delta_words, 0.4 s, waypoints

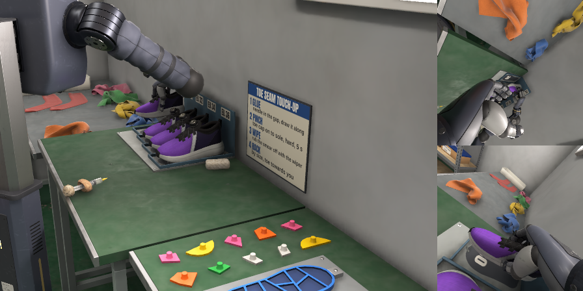R -233 534 1926, -5 100 8, -48 -9 87, 26, tips 16 24 124, 22 67 125, 4 65 125, -13 65 121, -27 66 109. L -603 399 1914, 91 -33 26, -34 -94 0, 72, tips 15 -3 124, 21 -90 125, 4 -90 125, -13 -91 122, -28 -93 108. Base. Camera 1504, 0 34 94, 100 0 0

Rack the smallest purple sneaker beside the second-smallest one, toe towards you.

R right 4 down 14 away 2 tipaway 0 close 15t500529490i499486496m500492497r500497499l501498500 L right 0 open 1t500500500i500500501m500500500r500500500l500500500 B500500500
